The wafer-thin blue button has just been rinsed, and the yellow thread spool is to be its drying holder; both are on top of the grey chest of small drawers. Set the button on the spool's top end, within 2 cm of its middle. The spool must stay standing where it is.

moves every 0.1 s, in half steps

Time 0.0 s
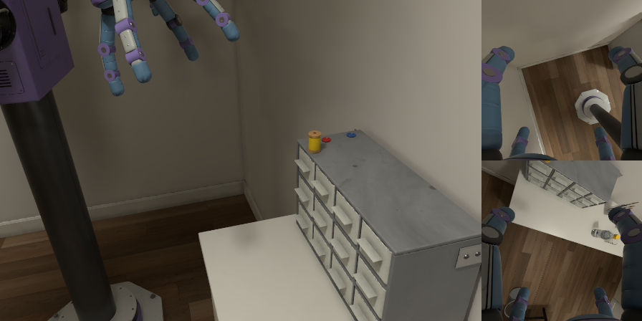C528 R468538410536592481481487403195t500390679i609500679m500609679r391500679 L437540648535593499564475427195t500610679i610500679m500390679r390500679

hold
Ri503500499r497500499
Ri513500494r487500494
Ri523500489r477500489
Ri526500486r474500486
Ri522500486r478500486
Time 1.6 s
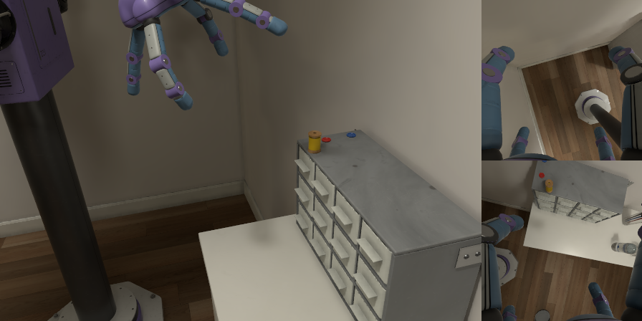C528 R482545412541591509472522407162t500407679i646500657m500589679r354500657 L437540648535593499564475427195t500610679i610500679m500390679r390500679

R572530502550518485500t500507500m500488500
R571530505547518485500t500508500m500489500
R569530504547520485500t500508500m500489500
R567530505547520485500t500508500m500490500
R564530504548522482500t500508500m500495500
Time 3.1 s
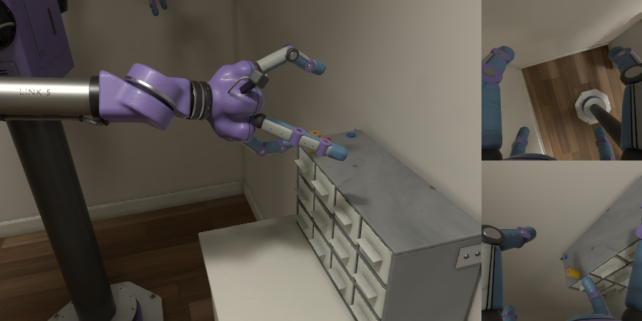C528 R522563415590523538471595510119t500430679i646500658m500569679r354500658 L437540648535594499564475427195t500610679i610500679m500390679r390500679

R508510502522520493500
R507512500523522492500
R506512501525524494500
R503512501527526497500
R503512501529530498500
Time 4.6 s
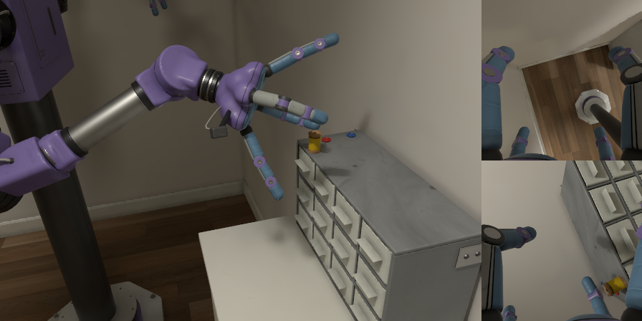C528 R527570415592530476508546588120t500430679i646500657m500569679r354500657 L437540648535594499564475427195t500610679i610500679m500390679r390500679

R520506516536530520500
R522508519536530523500
R523508526534532524500
R524510530532532525500
R522512536533532526500
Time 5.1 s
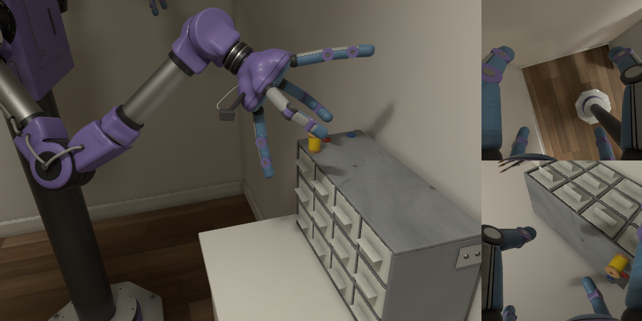C528 R532574422573560468527517595120t500430679i646500657m500569679r354500657 L437540648535594499564476427195t500610679i610500679m500390679r390500679

R521516541531534527500
R522520545528536530500
R520526551526538531500
R518526555523536528500
R513522551517530523500
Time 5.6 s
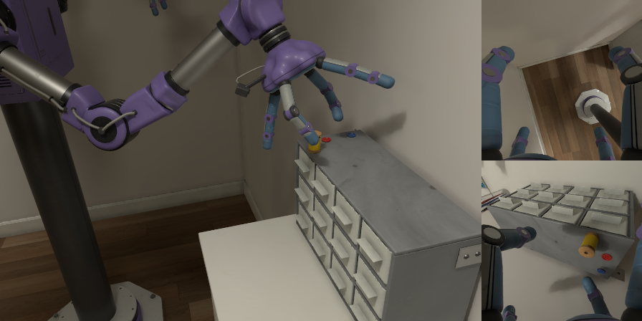C528 R536581434547582467551505586120t500430679i646500657m500570679r354500657 L437540648535594499564476427195t500610679i610500679m500390679r390500679

R510518539511522514500
R505510518504512507500
R500504504
hold
hold
R510510505505502504500
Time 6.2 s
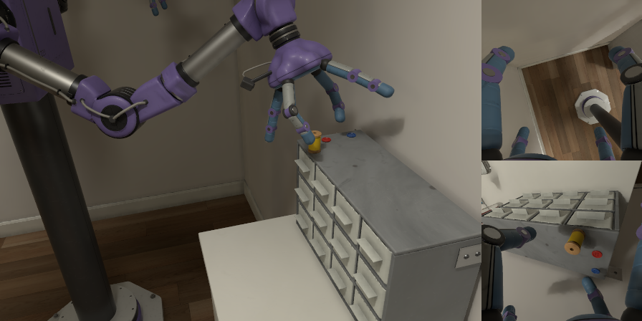C528 R536583440538586467559505580120t500430679i646500657m500569679r354500657 L437540648535593499564475427195t500610679i610500679m500390679r390500679

R522520512509506511500
R533530519512510516500
R537536524512512516500
R527532523510510512500
R515524516507506507500
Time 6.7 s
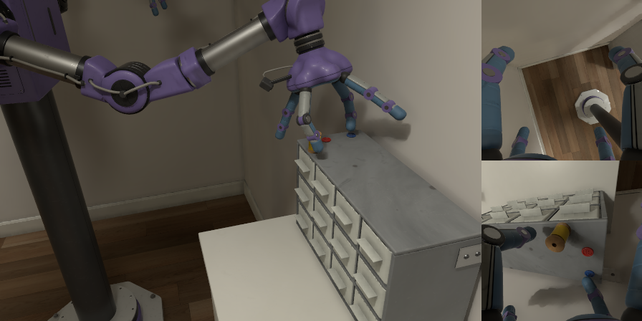C528 R543591445524593473565505576120t500430679i646500657m500569679r354500657 L437540648535594499564475427195t500610679i610500679m500390679r390500679

R506518506504502502500
R501514502
R500510500
hold
R499508498
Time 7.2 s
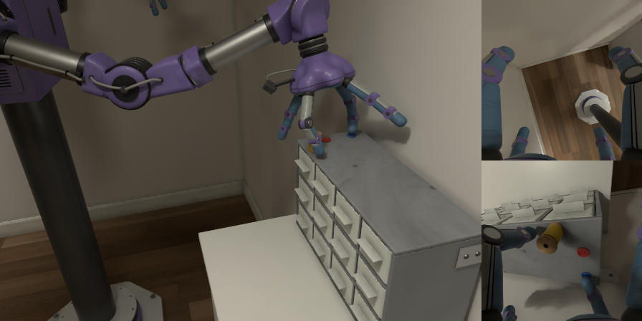C528 R544593446524594475566503575118t500430679i646500657m499568678r354500657 L437540648535593499564475427195t500610679i610500679m500390679r390500679

Rm502502501
R498508497m503503501
R494508490
R485508481
R479508471
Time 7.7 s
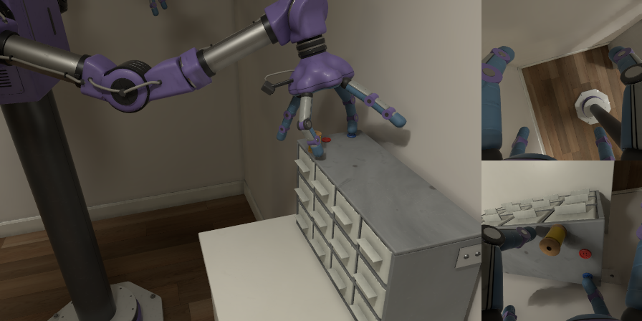C528 R543593444524594475566503575122t500430679i646500657m499572679r354500657 L437540648535593499564475427195t500610679i610500679m500390679r390500679

R476508466m503499500
R475508464m503498500
R475508464
R475508464m503497500
R475508461
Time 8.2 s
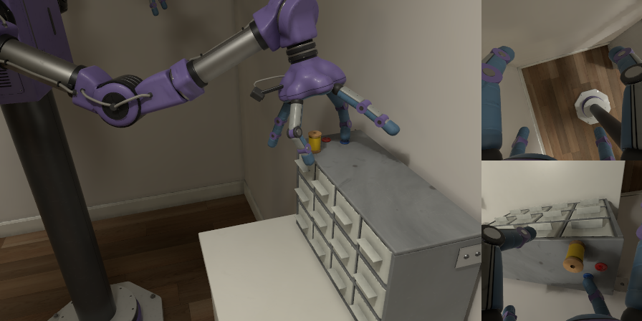C528 R537593436525594475566502575122t500430679i646500657m500572679r354500657 L437540648536593499564475427195t500610679i610500679m500390679r390500679

R474508462m503496500
R475508464
R479508471m503496501
R485506476
R491496486m503496501
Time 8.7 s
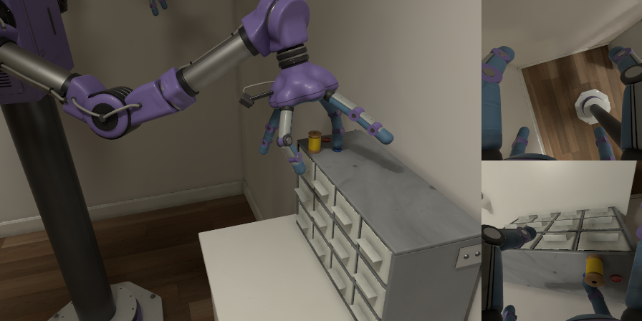C528 R532593428525594475566502575120t500430679i646500657m500570679r354500657 L437540648536593499564475427195t500610679i610500679m500390679r390500679

R497488495t500506500m501493500
R501484502t500512500m499488500
R506486506497498499500t500512500m498488500
R511490510499496498500t500512500m498488500
R515494512499494498500t500512500m499488500
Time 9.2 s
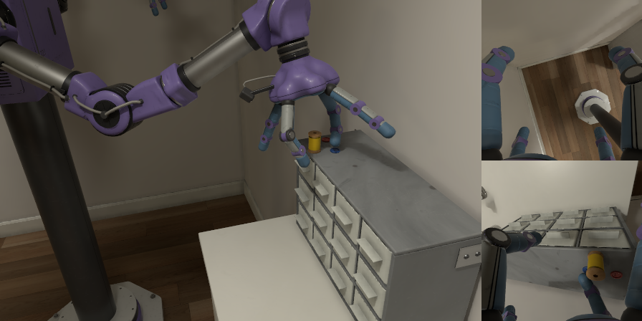C528 R532591428524594474565504576096t500442679i646500657m501558679r354500657 L437540648535594499564475427195t500610679i610500679m500390679r390500679

R517494515499494498500t500512498m500487497
R516496518498494497500t500512493m500487493
R517496520498494497500t500511489m500489489
R517500520499494498500t500511488m500487487
R517504520501494497500t500512491m500489491
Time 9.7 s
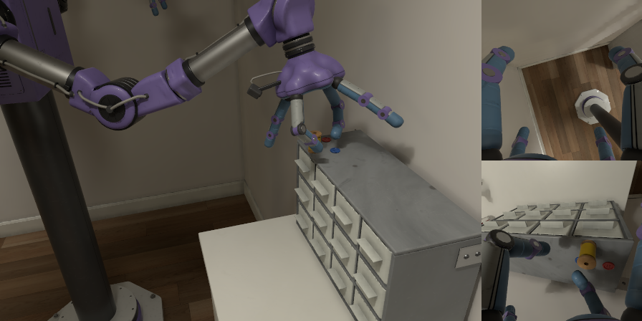C528 R537589433527593475561504580054t500463668i646500657m500537668r354500657 L437540648535594499564475427195t500610679i610500679m500390679r390500679

R516508518501494497500t500510495m500489495
R515512516501494497500
R514516515501496497500
R512518511501496497500t500502499
R509516511t500494501i499500501m500495497r501500501
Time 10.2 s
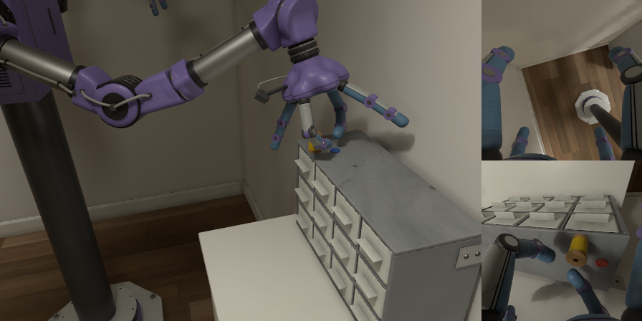C528 R541592437530592477557502582034t500473663i646500657m500526663r354500657 L437540648535594499564475427195t500610679i610500679m500390679r390500679

R508514509502498499500t500502500i501500500m500499500r499500500
R510514508t500502500
R508512505502498499500
R507510503i499500501r501500501
R504508502m500501500
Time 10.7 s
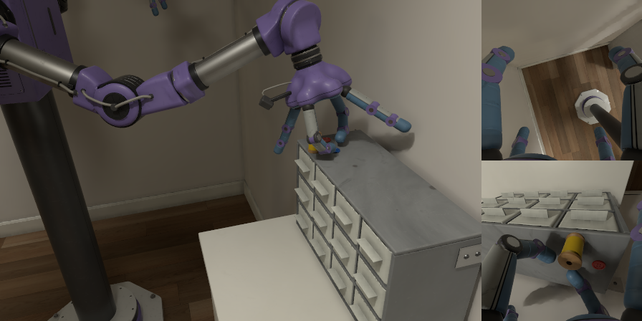C528 R543596439531592478556501583031t500474663i646500658m500525663r354500658 L437540648535594499564475427195t500610679i610500679m500390679r390500679

R504508502
R501508502
R500506500
R499506498
R500506500
